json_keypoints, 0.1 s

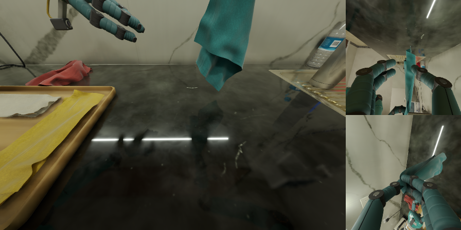R 493 -133 1220, 69 15 -70, -68 -17 -71, 0, tips 0 -5 146, 12 3 146, -12 6 148. L 473 76 1030, -2 -84 -54, 100 -2 -2, 31, tips 0 25 145, 12 -24 146, -12 -24 147. Base. Head 0 42. Camera 192 0 1053, 74 0 -67, 0 -100 0
{"right": {"points": [409.3, -151.7, 1304.6, 499.4, -131.7, 1227.3, 485.7, -135.0, 1213.1], "thumb": [0.0, -4.6, 146.2], "index": [11.5, 3.3, 146.1], "middle": [-11.5, 5.8, 148.4]}, "left": {"points": [475.8, 177.1, 1095.7, 498.5, 76.0, 1029.9, 447.1, 77.0, 1030.7], "thumb": [0.0, 24.6, 145.3], "index": [11.5, -23.8, 146.5], "middle": [-11.5, -24.0, 146.5]}, "base": [0.0, 0.0, 0.000], "head": [-0.001, 0.734]}

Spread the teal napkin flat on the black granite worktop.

{"right": {"points": [408.4, -156.3, 1304.6, 497.2, -130.8, 1227.4, 483.6, -135.0, 1213.0], "thumb": [0.0, 14.0, 136.1], "index": [11.5, -8.5, 140.2], "middle": [-11.5, -11.9, 139.5]}, "left": {"points": [481.7, 163.4, 1088.2, 501.2, 56.8, 1030.5, 449.9, 59.3, 1031.6], "thumb": [0.0, 24.5, 145.3], "index": [11.5, -23.0, 146.4], "middle": [-11.5, -23.9, 146.7]}}
